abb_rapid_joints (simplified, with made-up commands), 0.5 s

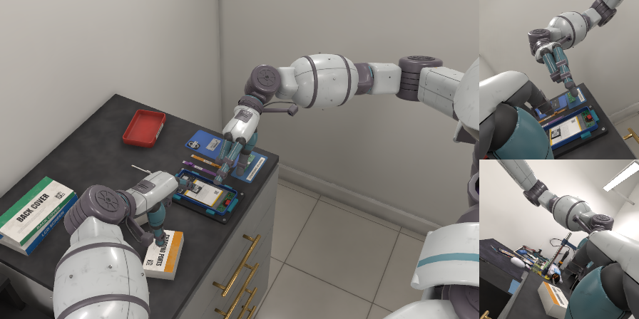R joints 67 51 -51 106 128 -54 -68, 613 -67 998, -2 60 -80, -2 80 60, 85, tips 21 -14 152, 21 129 153, 9 54 93. L joints 99 53 -82 100 128 -55 -57, 660 102 1013, -9 -30 -95, -4 95 -30, 85, tips 21 14 152, 22 -129 153, 9 -54 93. Torso joints 477. Base. Camera 218 628 1911, 32 -60 -73, -88 -47 0
T_ROB_R: MoveAbsJ [66.9,51.4,-50.5,106.0,127.9,-53.6,-67.8], v10, fine, tool0;
T_ROB_R: g_MoveTo 85.3;
T_ROB_R: Set_thumb [21.4,-13.7,151.8];
T_ROB_R: Set_index [21.3,129.4,152.7];
T_ROB_R: Set_middle [8.6,54.5,92.6];
T_ROB_L: MoveAbsJ [99.0,53.2,-82.1,100.0,127.8,-55.1,-56.6], v10, fine, tool0;
T_ROB_L: g_MoveTo 85.3;
T_ROB_L: Set_thumb [21.3,14.0,151.7];
T_ROB_L: Set_index [21.6,-129.0,152.9];
T_ROB_L: Set_middle [8.6,-54.4,93.1];
Set_torso [477.5];
Set_base [0.0,0.0,0.0];

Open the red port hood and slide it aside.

T_ROB_R: MoveAbsJ [86.5,45.4,-68.2,103.5,107.4,-65.5,-34.6], v200, fine, tool0;
T_ROB_R: g_MoveTo 60.7;
T_ROB_R: Set_thumb [21.6,6.0,153.1];
T_ROB_R: Set_index [21.3,115.9,154.8];
T_ROB_R: Set_middle [7.8,54.4,92.9];
T_ROB_L: MoveAbsJ [99.1,53.2,-82.1,100.1,127.7,-55.1,-56.5], v10, fine, tool0;
T_ROB_L: Set_thumb [21.2,14.2,152.1];
T_ROB_L: Set_index [21.6,-129.3,152.8];
T_ROB_L: Set_middle [8.3,-54.2,92.5];
Set_torso [476.6];
Set_base [0.0,-0.1,0.0];
